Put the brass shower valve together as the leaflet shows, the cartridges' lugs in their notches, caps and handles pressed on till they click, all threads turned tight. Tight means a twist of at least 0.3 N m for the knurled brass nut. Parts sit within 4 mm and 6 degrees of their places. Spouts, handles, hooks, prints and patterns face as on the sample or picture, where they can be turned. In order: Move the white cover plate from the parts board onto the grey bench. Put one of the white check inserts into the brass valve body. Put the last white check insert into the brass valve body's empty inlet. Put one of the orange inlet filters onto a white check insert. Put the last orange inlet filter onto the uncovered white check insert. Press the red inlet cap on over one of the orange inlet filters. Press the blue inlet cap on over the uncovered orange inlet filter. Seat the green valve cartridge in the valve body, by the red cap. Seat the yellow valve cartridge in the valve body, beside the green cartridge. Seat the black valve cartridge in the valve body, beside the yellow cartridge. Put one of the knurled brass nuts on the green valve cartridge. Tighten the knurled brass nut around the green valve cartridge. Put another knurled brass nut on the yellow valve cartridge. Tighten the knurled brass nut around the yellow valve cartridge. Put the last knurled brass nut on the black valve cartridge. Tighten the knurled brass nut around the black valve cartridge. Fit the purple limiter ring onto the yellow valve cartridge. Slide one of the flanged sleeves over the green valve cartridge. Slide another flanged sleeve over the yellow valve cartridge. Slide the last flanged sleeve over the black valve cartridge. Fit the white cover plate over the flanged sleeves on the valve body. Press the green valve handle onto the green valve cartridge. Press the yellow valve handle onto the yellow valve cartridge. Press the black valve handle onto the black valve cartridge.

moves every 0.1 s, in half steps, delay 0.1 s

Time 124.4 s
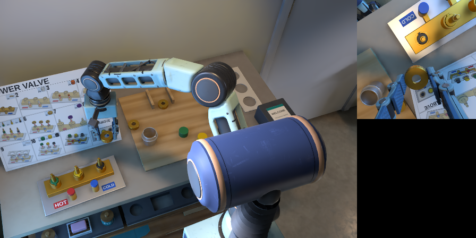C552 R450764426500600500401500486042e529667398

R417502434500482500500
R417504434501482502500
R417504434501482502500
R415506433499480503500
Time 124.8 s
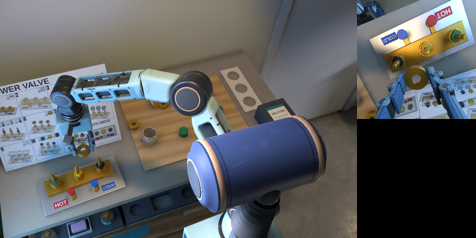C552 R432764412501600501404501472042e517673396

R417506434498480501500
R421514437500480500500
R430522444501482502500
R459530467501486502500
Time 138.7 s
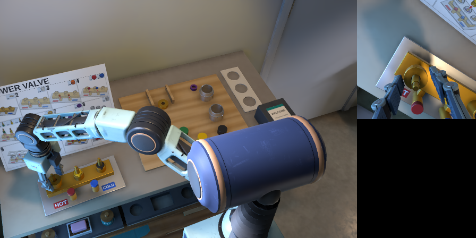C552 R410783396500600501522499598052e491686377

R500500500499388498500
R500500500499388498500
R500500500500390500500
R502500499500388500500
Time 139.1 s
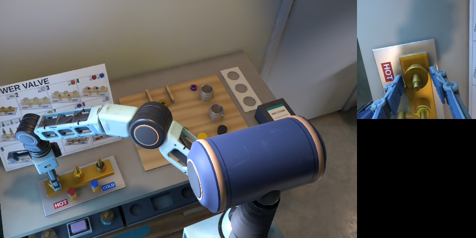C552 R410783396500600501443500582052e493688382

R499500498500388500500
R500500500500388500500
R500500500499394498500
R500500500500432500500
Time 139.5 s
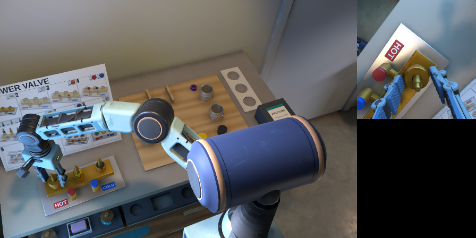C552 R410783395500600501401500513052e494689386

R500500500500476500500
R500500500
R499500498500502500479
R500502500
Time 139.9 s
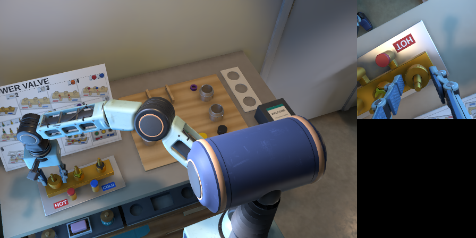C552 R410783396500600501401500483053e494690388

R500500500500500500500
hold
hold
hold
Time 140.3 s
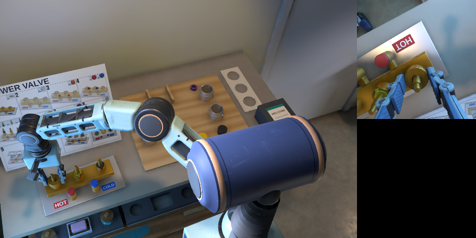C552 R410783395500600501401500483043e494690388

hold
hold
R503500501500542500500
R503500501500586500500
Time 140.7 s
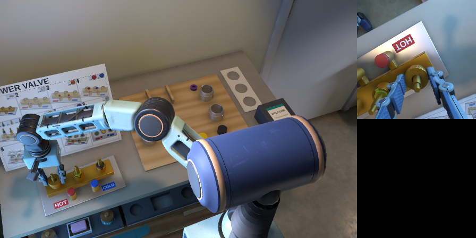C552 R410783395500600501401500483043e494690388

R503500501500602500500
R503500501500604500500
R503500501500604500500
R503500501500604500500
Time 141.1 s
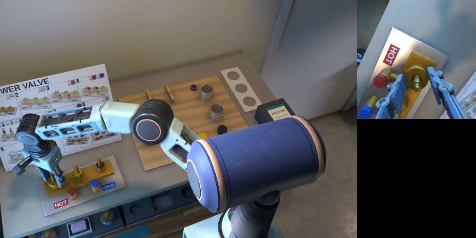C552 R410783395500600500413500549043e493688384

R503500501500604500500
R503500501500604500500
R503500501500604500500
R503500501500604500500
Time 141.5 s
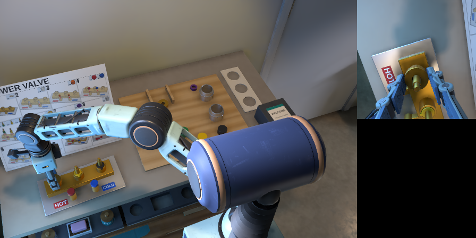C552 R410783395500600500472500596043e492687380

R503500501500604500500
R503500501500604500500
R503500501500606500500
R503500501500604500500
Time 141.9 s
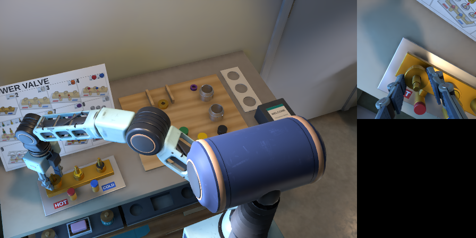C552 R410783395500600500546500589043e491686375

R503500501500602500500
R503502501500604500500
R503502501500604500500
R503502501500604500500
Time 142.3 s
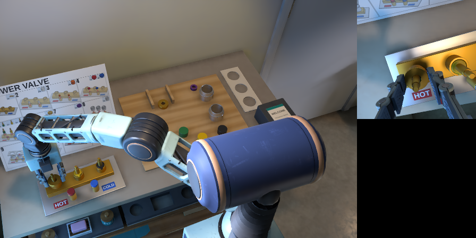C552 R410783395500600500595500531043e490686370

R503502501500604500500
R503502501502604499500
R503502501502604499500
R503502501502604499500
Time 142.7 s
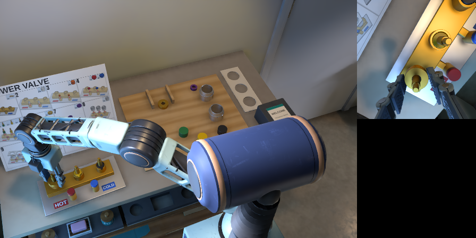C552 R410783395500600500590500457043e488686366

R503502501502604499500
R503500503502596499510
R502500504502562499509
R501500502
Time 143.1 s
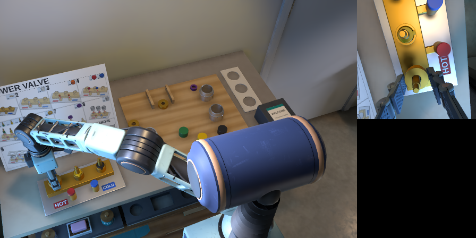C552 R410783395500600500536500407044e487687361

hold
R499500498500492500500
R499500498500454500500
R500500500500412500500
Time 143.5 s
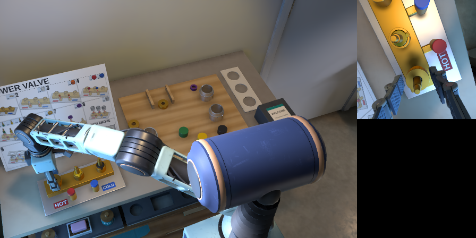C552 R410784395501600500529500404052e486687361

R501500502500392500500
R500500500500390500500
R499500498500390500500
R500500500499388498500
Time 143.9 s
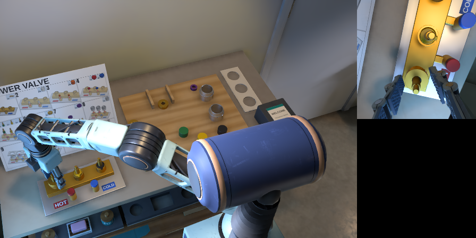C552 R410784396500600501585500448052e488686365

R500500500499388498500
R500500500500388500500
R500500500500388500500
R500500500499390498500
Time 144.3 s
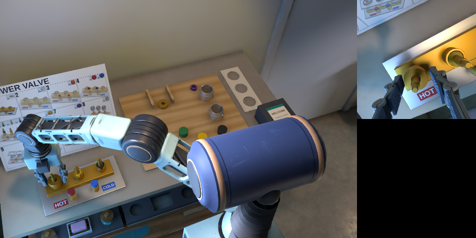C552 R410784395500600501595500530052e490686370

R498500501499390498500
R500500500499390498500
R502500499500388500500
R500500500498388501500
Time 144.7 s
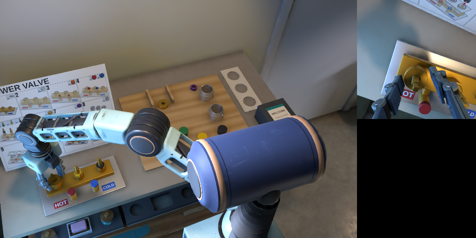C552 R410783396500600501543499590052e491686375

R500500500499388498500
R500502500499388498500
R499500498500390500500
R500498500500390500500
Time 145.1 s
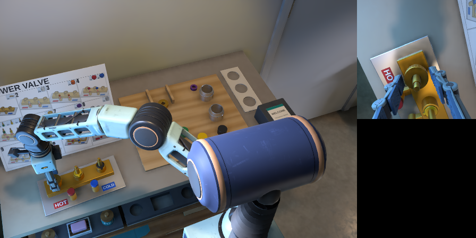C552 R410784395501600501460500592052e492687381

R500500500500388500500
R500502500500398500500
R500502500500434500500
R500500500500476500500
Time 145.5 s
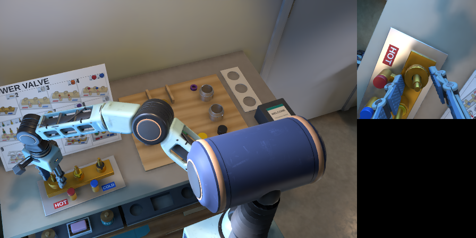C552 R410784396500600501406500535052e494689385

hold
R500498500500500500480
hold
hold
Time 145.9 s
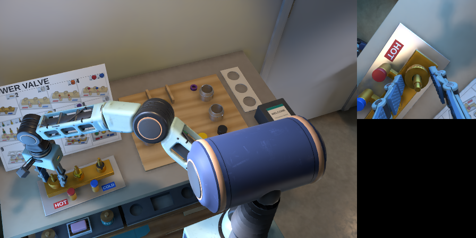C552 R410784396500600501403500525052e494689386

hold
hold
hold
hold
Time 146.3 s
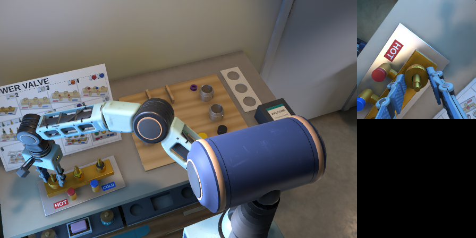C552 R410783396500600501403500525042e494689386

hold
R502500499500544500500
R502500499500586500500
R502500499500602500500
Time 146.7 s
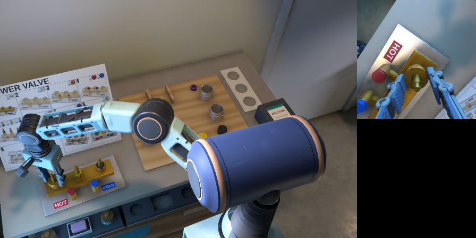C552 R410783396500600501407500536042e494689385

R502500499500602500500
R500500500500604500500
R500502500500604500500
R500502500500606500500
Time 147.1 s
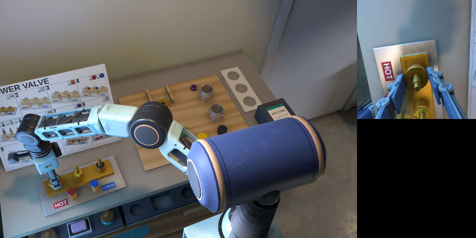C552 R410784395500600501457499590042e492687380

R500502500500602500500
R501502502500602500500
R501502502501602502500
R501502502501604502500
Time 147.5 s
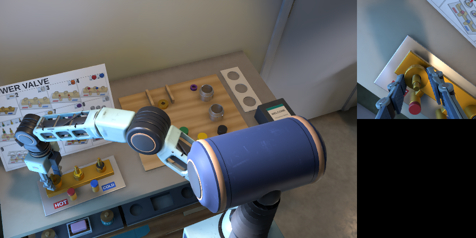C552 R410784395501600500533499594042e491687376

R501502502501602502500
R501502502501602502500
R502502504501604502500
R502502504501604502500
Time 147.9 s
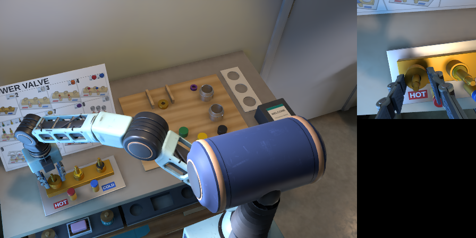C552 R410784395500600500589500545042e490686371

R502502504501604502500
R502502504503602501500
R502502504503602501500
R504502505503604501500
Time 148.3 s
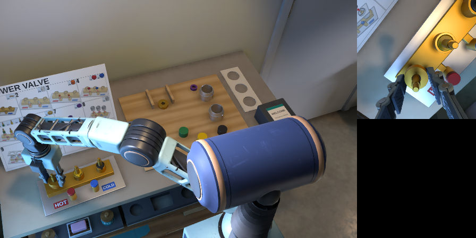C552 R410784395500600500595500469042e488687366

R504502505503602501500
R504502505503604501500
R504502505503596501510
R503502503502560499500
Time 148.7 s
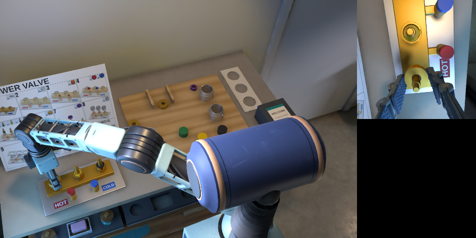C552 R410784395500600500546500411042e487687362

hold
hold
R500500500503492501500
R500498500501460502500
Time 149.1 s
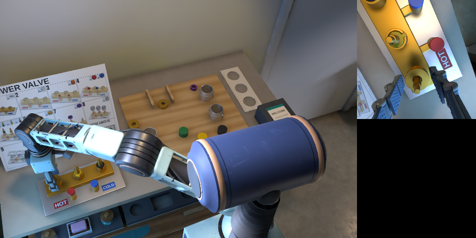C552 R410784395501600500521500402052e486688360

R500498500500424500500
R500500500499408498500
R500500500499406498500
R500500500500404500500
